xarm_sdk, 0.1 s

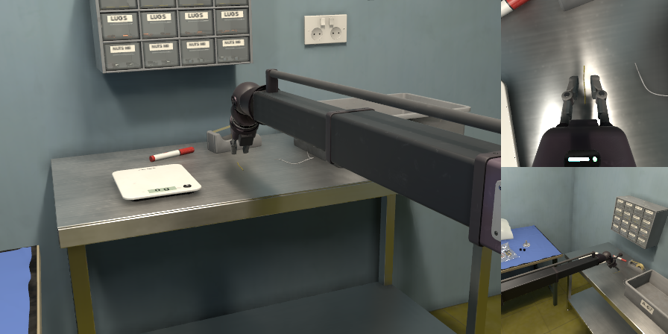R 909 -840 826, 40 -53 -75, -79 -61 1, 18. Camera 300 387 1170, 41 -87 -28, -91 -42 -3
arm.set_servo_cartesian([909.4, -839.9, 826.3, 179.5, -41.2, -52.2])
arm.set_gripper_position(217)

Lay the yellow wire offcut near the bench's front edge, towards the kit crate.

arm.set_servo_cartesian([908.0, -836.0, 820.1, 179.8, -38.2, -52.4])
